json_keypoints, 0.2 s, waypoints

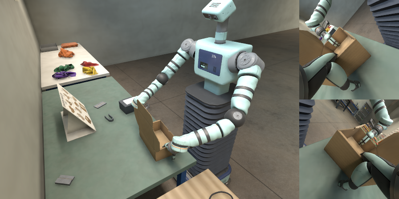R 493 -80 800, 0 0 -100, 1 100 0, 48, tips 12 9 104, 18 70 105, 4 70 105. L 493 180 802, 0 -1 -100, 1 100 -1, 48, tips 13 -9 104, 18 -70 105, 3 -70 105. Base. Camera 907 751 1576, -41 -77 -50, -87 49 -4
{"right": {"points": [493.3, -80.9, 919.7, 493.0, -114.4, 799.6, 493.8, -46.3, 799.9], "thumb": [12.4, 9.5, 104.1], "index": [17.7, 70.1, 105.5], "middle": [3.6, 70.3, 105.0]}, "left": {"points": [492.4, 180.8, 921.5, 493.3, 214.3, 801.3, 492.6, 145.8, 801.8], "thumb": [12.6, -8.9, 104.0], "index": [18.3, -69.6, 105.3], "middle": [3.3, -70.3, 104.9]}, "base": [0.0, 0.0, 0.000]}

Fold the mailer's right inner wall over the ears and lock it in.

{"right": {"points": [494.3, -80.9, 915.9, 493.6, -115.3, 796.0, 494.5, -46.7, 795.9], "thumb": [12.4, 9.3, 104.1], "index": [17.8, 70.2, 104.8], "middle": [3.5, 70.1, 104.9]}, "left": {"points": [493.4, 183.6, 916.9, 493.7, 217.6, 796.9, 493.0, 149.0, 797.0], "thumb": [12.6, -8.8, 103.9], "index": [18.4, -69.7, 105.3], "middle": [3.4, -71.0, 104.8]}, "base": [0.0, 0.1, 0.000]}
